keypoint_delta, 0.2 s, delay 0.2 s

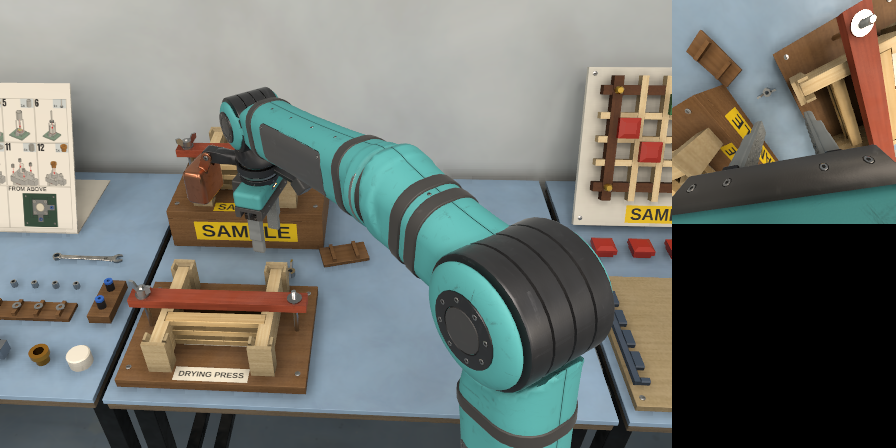R -135 682 826, 0 100 0, -30 0 -95, 55. Camera 802, -1 63 78, 100 2 0

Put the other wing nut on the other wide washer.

R533566522486500503514500496
